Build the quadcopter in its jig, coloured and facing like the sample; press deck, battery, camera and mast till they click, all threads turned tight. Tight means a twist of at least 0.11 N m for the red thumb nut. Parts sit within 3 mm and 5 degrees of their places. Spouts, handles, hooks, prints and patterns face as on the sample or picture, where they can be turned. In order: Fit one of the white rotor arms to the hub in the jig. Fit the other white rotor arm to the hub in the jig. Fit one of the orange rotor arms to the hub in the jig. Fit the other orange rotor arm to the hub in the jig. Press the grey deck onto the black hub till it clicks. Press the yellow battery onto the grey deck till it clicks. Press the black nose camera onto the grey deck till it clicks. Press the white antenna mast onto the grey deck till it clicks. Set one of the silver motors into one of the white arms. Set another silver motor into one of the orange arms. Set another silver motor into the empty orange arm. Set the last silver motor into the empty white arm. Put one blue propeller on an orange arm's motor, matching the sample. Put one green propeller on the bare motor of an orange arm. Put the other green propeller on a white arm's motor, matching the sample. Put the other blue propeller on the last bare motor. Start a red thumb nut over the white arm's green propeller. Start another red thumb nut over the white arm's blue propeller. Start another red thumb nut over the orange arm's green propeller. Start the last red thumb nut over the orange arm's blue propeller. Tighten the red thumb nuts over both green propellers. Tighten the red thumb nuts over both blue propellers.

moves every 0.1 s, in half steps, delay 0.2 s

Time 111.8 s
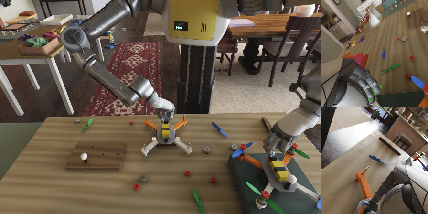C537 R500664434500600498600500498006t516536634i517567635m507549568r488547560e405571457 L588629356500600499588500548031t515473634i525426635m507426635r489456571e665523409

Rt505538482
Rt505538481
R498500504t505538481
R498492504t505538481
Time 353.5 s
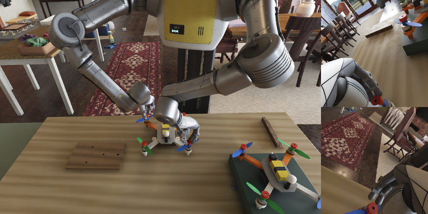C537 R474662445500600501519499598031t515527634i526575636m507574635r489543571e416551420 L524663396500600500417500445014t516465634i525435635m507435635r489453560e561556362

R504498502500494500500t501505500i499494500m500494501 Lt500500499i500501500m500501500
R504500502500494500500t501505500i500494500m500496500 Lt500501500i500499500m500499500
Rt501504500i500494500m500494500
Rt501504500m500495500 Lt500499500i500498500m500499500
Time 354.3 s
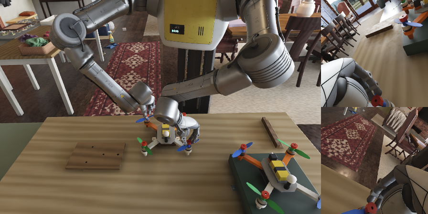C537 R475662445500600501519499598018t516533634i526566636m507567635r489543571e417551420 L524663397500600500419500442021t516468634i526432636m507431635r489453560e562556361

R501500502500574500500t501510497i499494498m500497499r500500497 L503498500500424500500t500502500m500498500r500503507e565508491
R500500503497592500500t500511497i499492498m500496499r500500497 L503500500500406500500r500501506
R500500503497604500500t501513496i498491497m500495498r500500497 L501500502501396502500e596504494
R501498504499608498500t501515495i498490496r500501497 L504498502500392503500
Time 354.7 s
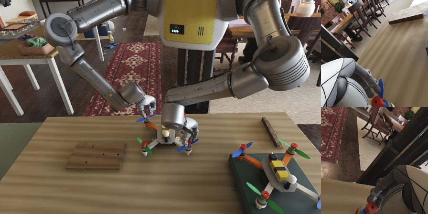C537 R475663445500600501565500576014t516536633i526567636m507565634r489543567e403552432 L524663396500600500459500409031t515473634i526426636m507426635r489457569e575557360

R501498504499608498500t501517494i498489496m499494497r500501497 L506498501500390503500r500500501e602492502
R502498503500604500500t501517494r500501497 L506500501501394502500
R501498502499598498500t501518494i498488496m500493497r500501497 L504500499501400502500e587500512
R503498500497594500500t501518494m500494498 L503498500500406503500e613544536
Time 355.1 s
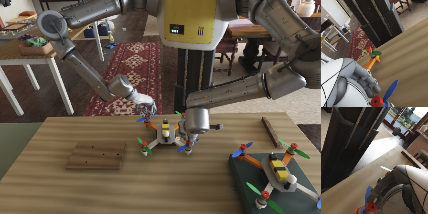C537 R475663445500600501600500507013t516536633i526566635m506564633r489544563e391551449 L524663396501600499537499407031t515473634i526426636m507426635r489457571e595555360

R504498502497592500500t501518494r500501498e485528542 L502498506501408504500
R506498501497590500500t501518494r500501499e471560591 L503498508501408504500
R504500502498594501500t501519494i498490497r500502499e472592630 L503498508500404503500
R501502504498600501500t501520493 L503500505497398502500
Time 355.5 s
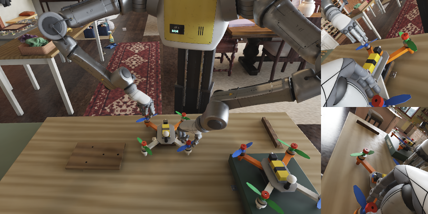C537 R475662445501600501581500442013t516535634i526564635m506563633r489546561e387557459 L524663397501600501588500452031t515473634i526426636m507426635r489457571e621571372

R500502503498604501500t501521493 L503502500497394502500
R502500499497606502500t501518494m500496498 L502500499497392502500
R503500500497596502500t501517494i498491497e546610551 L503500498496402501500
R503500500497576502500t501517494 L503500498496420501500
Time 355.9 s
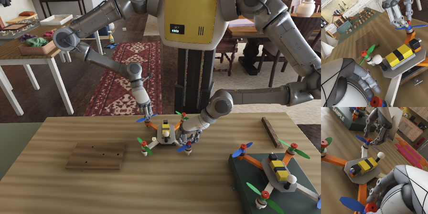C537 R475663445501600501519501402013t516535634i526564635m506563633r489547560e389579480 L524662397500600502596499527031t515473634i526426636m507426635r489457571e636601404

R503500500498548501500t500516495 L502500499496448501500
R503500500498522501500t500516495i498492497m500496499 L501500502
Rt500516495i498491497
Rt500510497i499494498m500498499 L501500502499500498500
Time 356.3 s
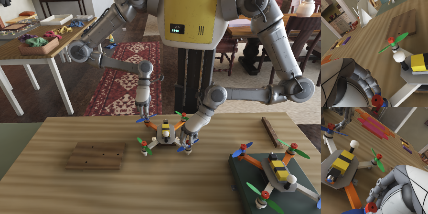C537 R474663445501600500480501402013t516535634i526565635m506564634r489547560e395592486 L525662397499600500578500563031t515473634i526426636m507426635r489457571e632614422

Rt500511497
Rt500513497i499493498m500497499 Lt500501500i500501500
Rt500506498i499497499m500498499 L500498500500504500500t500497501i500504500m500504500
Rt500500499i499500500m500499500 L498498501500510500500t501494501i500506500m500505500
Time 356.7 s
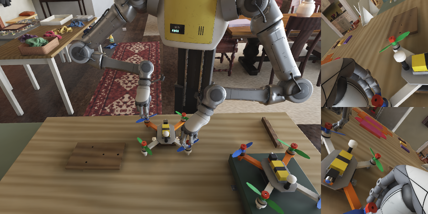C537 R474663445500600500480500402014t516535634i526565635m507564634r489547560e396592486 L524663397500600500578500563031t515473634i526426636m507426635r489457571e632614422

Rt500499500i500501500m500501500 L498500501500510500500t501496500i500506500m500505500
R503500500500498500500 L500500500t501494500i500506500m500505500
Rt500501500i500501500m500502500 Lt500497499i500502499m500501499
Rt500499500i500502500m500503501 Lt501490497i499504498m500504498r500500499
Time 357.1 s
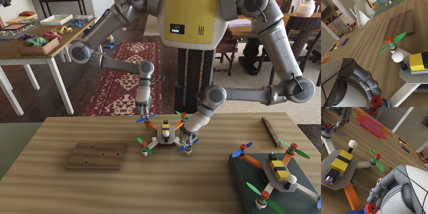C537 R475663445500600500480500402017t516532634i526566635m506564634r489547560e396592486 L524663397500600500581500558019t516468634i526433636m507432635r489457571e632613420

R501498502500488500500t499496500i500506500m500507501r500499501 L501498502498512501500t500499500i500501500m500501500r500500501
R501498502500470500500t499493500i500507500m500508501r500498505e479462481 L501498502498530501500t500493498i499505499m500504499r500500499
R501500502500446500500t499495500r500497507 L501498502500554500500t501486496i499510498m500508498r500500497
R501500502500424500500t500498500r500497507e459414463 L500498500502578499500t502479493i498511497m500510496
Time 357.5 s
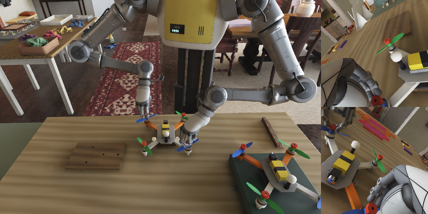C537 R475663445500600500491500400027t515529634i526571635m506571635r489546562e394589484 L524663397500600499587500549016t516466634i526434635m507433635r489457571e634610416

R501498502500410500500r500499506 L498498501502594499500t502480493r500500497
R498498501502402499500t500501500e466404463 L501498502503600500500t502480493r500500497
R497498502502400499500 L501498502503602500500t501483494i499507497m500507497r500500497
R498496504502402499500r500500501 L500498503503598500500t501484495r500500497
